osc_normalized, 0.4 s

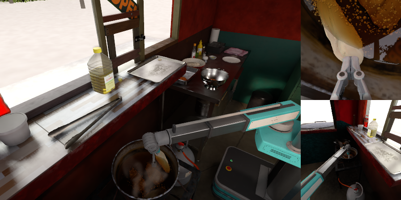R 607 610 781, -2 -39 -92, 80 54 -25, 0. Camera 271 1164 1628, 47 -67 -57, -82 -57 0

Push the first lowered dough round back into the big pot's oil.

[-0.022, -0.163, 0.050, -0.144, -0.351, -0.505, 1.00]
